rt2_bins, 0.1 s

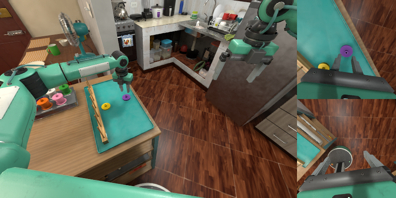R 522 -248 325, 0 0 -100, 0 -100 0, 110. L 668 230 76, -1 1 -100, -13 -99 -1, 33. Base. Camera 136 10 578, 68 9 -72, 13 -99 0

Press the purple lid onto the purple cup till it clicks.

0 128 128 128 128 128 128 0 127 128 126 128 128 128 179 128 128 128
